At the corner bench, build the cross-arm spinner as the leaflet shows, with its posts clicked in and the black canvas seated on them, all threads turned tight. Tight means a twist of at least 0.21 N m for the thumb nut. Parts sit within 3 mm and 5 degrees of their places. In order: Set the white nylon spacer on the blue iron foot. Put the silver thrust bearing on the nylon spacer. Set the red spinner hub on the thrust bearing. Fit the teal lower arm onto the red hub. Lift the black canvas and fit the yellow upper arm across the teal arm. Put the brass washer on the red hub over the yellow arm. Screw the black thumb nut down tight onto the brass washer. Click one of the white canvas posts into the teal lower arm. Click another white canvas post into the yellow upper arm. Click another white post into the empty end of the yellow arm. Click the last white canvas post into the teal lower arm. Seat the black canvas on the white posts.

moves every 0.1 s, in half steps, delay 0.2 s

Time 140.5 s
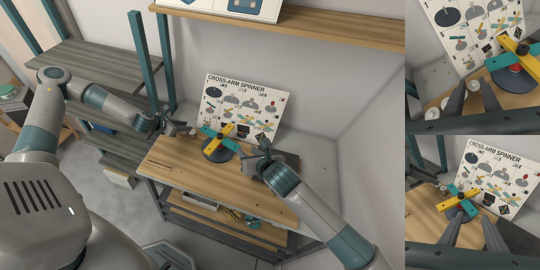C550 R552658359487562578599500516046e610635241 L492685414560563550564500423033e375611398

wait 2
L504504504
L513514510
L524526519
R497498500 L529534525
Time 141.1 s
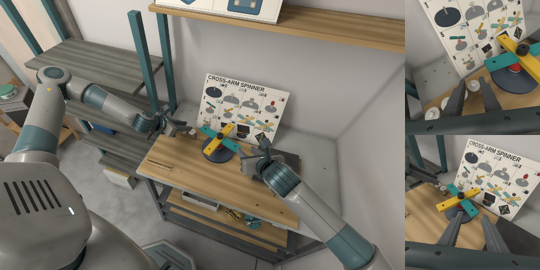C550 R552658360487562578599500516046e610635241 L492685414560563550564500423033e375611398

L527538522e531526509
L518540516e524528507
L507536507e518526505
L501532501e514526503
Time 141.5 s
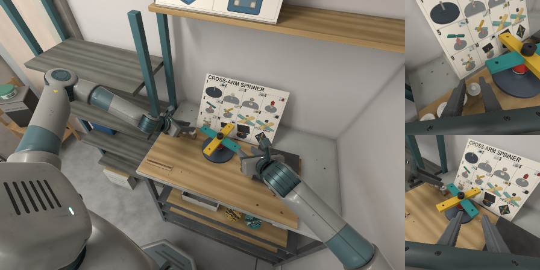C550 R552658360487562578599500516046e610635241 L497690417560563549564500423033e379615399

L500520500
L499510499
hold
hold
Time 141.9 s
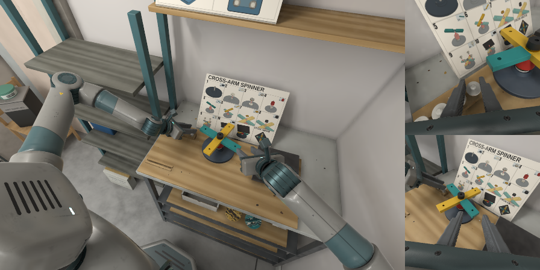C550 R551658360487562578599500516046e610636241 L498696418560563550564500423033e381618400

L499498499500500500467
hold
hold
hold
